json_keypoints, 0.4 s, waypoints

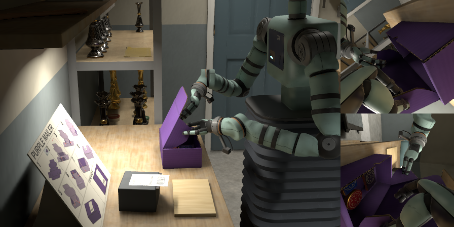R 431 -24 941, 73 9 -68, -2 99 11, 56, tips 13 5 105, 18 73 105, 4 74 105. L 435 138 933, 98 1 -20, -2 100 -4, 0, tips 13 -23 103, 17 -32 102, 4 -33 102. Base. Camera 578 1565 1452, -6 -95 -30, -100 7 0
{"right": {"points": [343.9, -34.5, 1022.7, 432.1, -61.5, 937.2, 430.5, 13.5, 945.1], "thumb": [12.9, 5.3, 105.1], "index": [17.6, 73.3, 105.2], "middle": [3.6, 73.6, 105.2]}, "left": {"points": [317.8, 136.9, 957.6, 435.1, 148.3, 932.6, 435.5, 128.3, 933.4], "thumb": [12.6, -23.2, 103.5], "index": [16.8, -32.3, 101.5], "middle": [4.0, -33.2, 101.8]}, "base": [0.0, 0.0, 0.000]}

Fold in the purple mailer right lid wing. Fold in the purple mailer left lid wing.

{"right": {"points": [314.5, -64.3, 1038.0, 400.9, -83.9, 949.2, 400.3, -11.9, 963.0], "thumb": [14.1, 7.3, 104.1], "index": [17.6, 73.5, 105.2], "middle": [3.6, 73.4, 105.2]}, "left": {"points": [308.6, 138.6, 928.5, 428.1, 149.4, 919.4, 428.3, 129.5, 920.1], "thumb": [17.3, -58.1, 86.1], "index": [12.9, -14.0, 88.2], "middle": [5.0, -26.3, 97.2]}, "base": [0.2, 0.0, 0.000]}
